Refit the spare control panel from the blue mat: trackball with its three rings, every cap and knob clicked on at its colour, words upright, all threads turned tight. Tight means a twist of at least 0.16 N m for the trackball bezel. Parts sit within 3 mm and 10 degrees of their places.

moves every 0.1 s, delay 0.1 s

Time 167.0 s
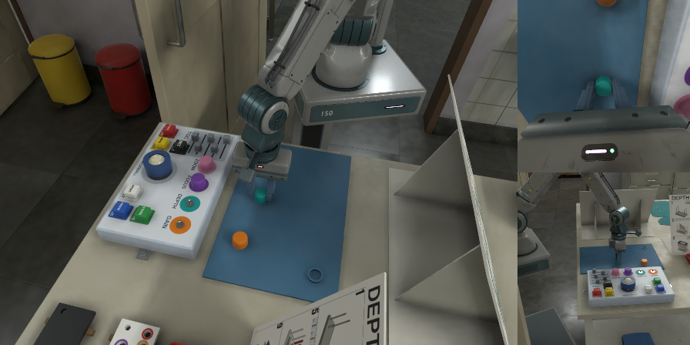C547 R505660384500600501403500523029e551540427

hold
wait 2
R497493500
R493486498
R482478495
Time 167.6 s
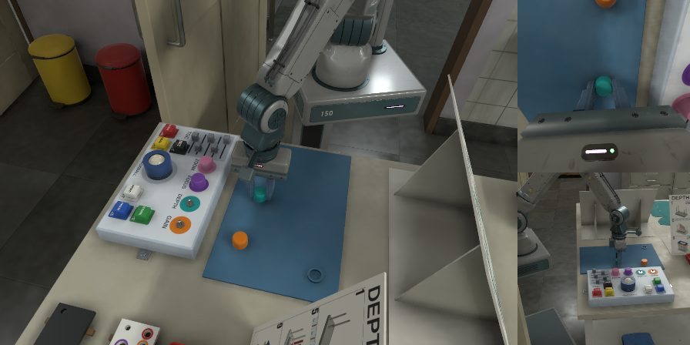C547 R505658384500600501403500523029e551539427

R470475491
R459474488
R454478486
R451482485
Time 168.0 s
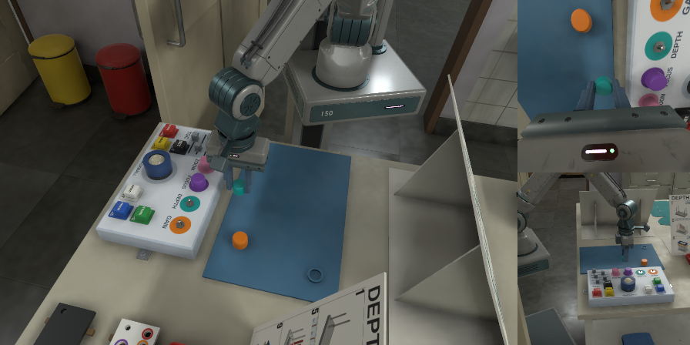C547 R492648380500600501403500523029e547539428

R450487485
R457493487
R466499490
R480503494
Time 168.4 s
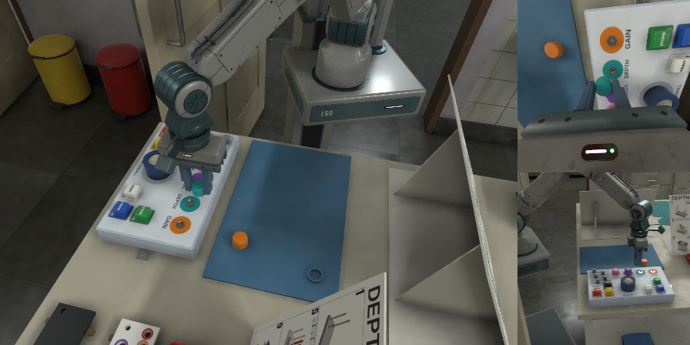C547 R473643374500600501403500523029e536547424

R490505497
R498504499
hold
R500500500
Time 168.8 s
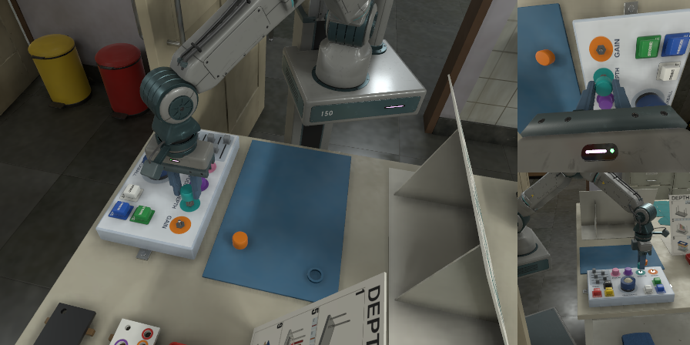C547 R469645373500600501403500523029e532551422

hold
R500500500
R500503500
R500506500
R500508500
R500509500
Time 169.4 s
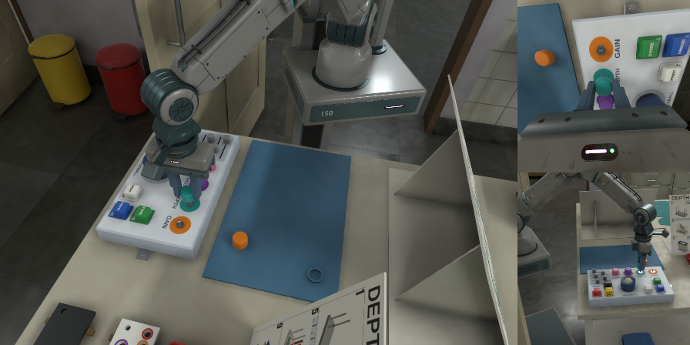C547 R469646373500600501403500523029e532551422

R500509500
R500510500e500506495
R500510500
R500509500
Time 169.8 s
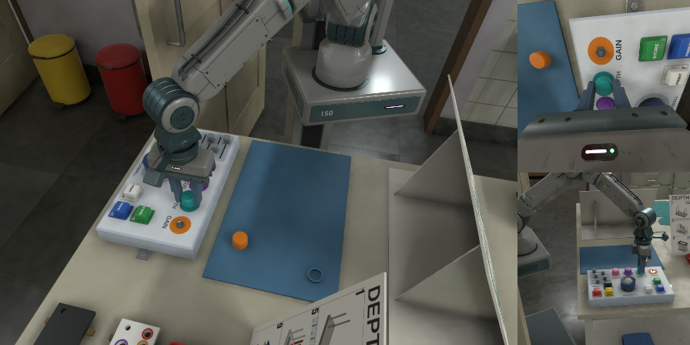C547 R469650373500600501403500523029e531553421

R500508500
hold
hold
R500503500
R500499500
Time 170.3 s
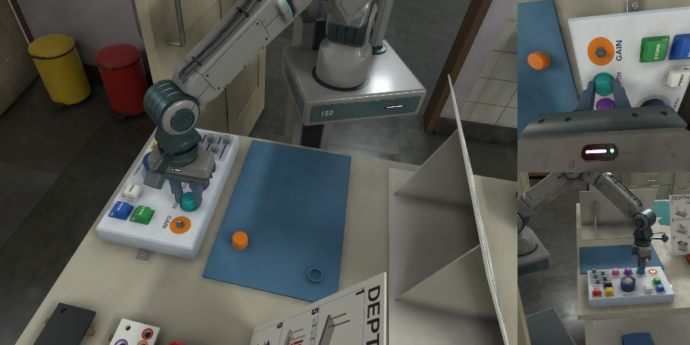C547 R469651373500600500403500524029e531553420

hold
R500498500
hold
hold
R500498500500500500512
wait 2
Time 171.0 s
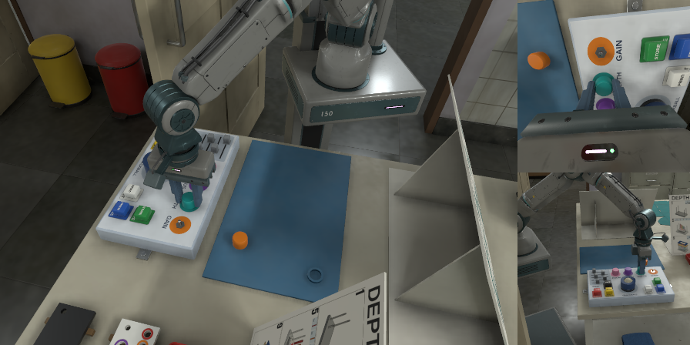C547 R469651373500600501403500524031e531553420

hold
R500497500
R501490500
R505479497
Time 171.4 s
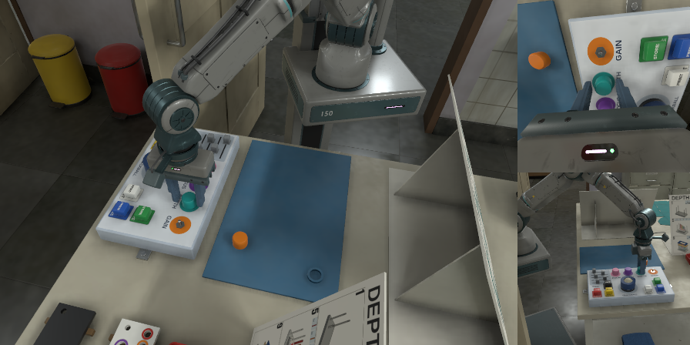C547 R469650373500600501403500524041e531553421

R513470492
R525474483
R536489476
R542507471
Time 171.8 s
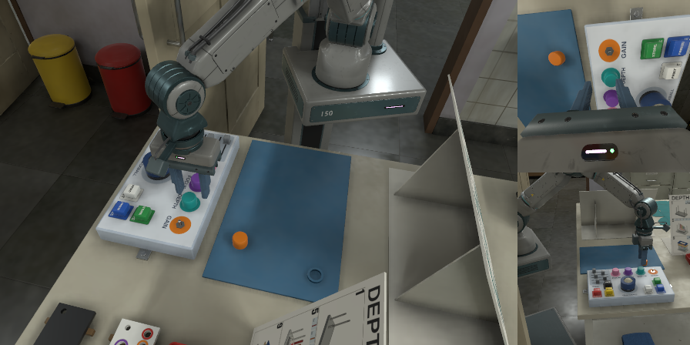C547 R474640369500600500403500524041e536549422

R542519471
R536525476
R528525482
R517521489
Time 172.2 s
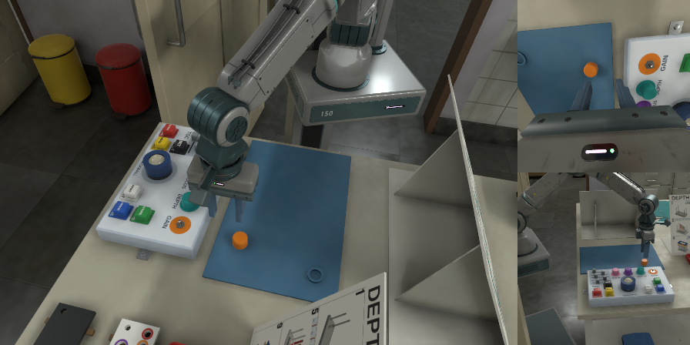C547 R490646358500600501403500524041e544551417

R508514494
R503507498
hold
R501500500
